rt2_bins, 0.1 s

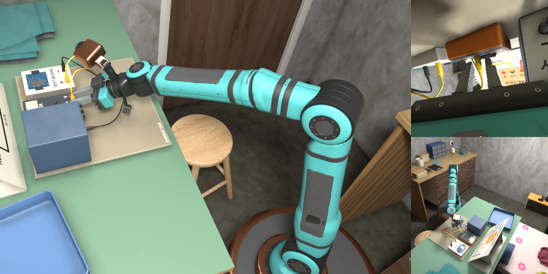R 877 -177 72, 87 20 -44, -23 97 0, 22. Camera 464 618 986, 0 -64 -77, -98 -17 14

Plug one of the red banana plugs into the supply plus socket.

0 126 128 129 128 128 128 203
